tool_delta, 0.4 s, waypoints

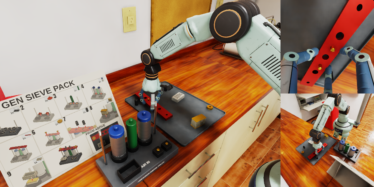R 47 536 722, 1 100 1, -82 1 -57, 55, tips 0 -31 146, 31 22 149, -31 22 149. Base. Camera 570, -1 55 83, 100 2 0

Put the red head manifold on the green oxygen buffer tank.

R508510337499499521485t500514495i493491498m507490498 B500500500
